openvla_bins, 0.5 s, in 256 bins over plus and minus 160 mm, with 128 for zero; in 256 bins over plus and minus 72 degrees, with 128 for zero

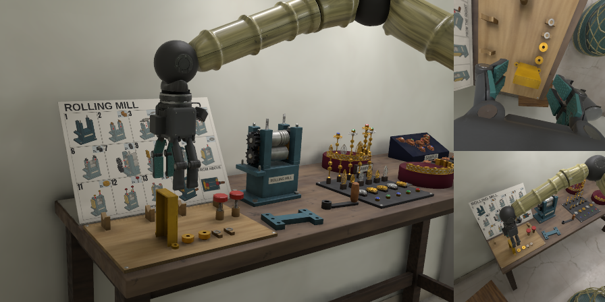R -107 54 955, -4 98 21, 53 20 -82, 84. Base. Camera 400, 4 -98 -22

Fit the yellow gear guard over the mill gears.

127 137 130 128 128 129 160 128 128 128
